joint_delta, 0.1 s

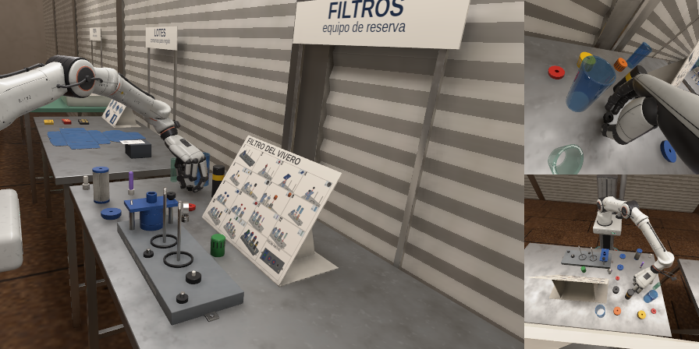R joints -38 67 47 -63 84 81, 733 364 22, -1 0 -100, 62 -78 -1, 34, tips 21 39 177, 34 95 178, 9 94 178, -14 57 94, -31 55 85. Torso joints 587. Base. Camera 196 -915 507, 53 79 -29, 84 -53 9

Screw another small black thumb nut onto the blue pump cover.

R500500500500500500492t500505500i500496500m500495500r500500500l500500500 B500500500
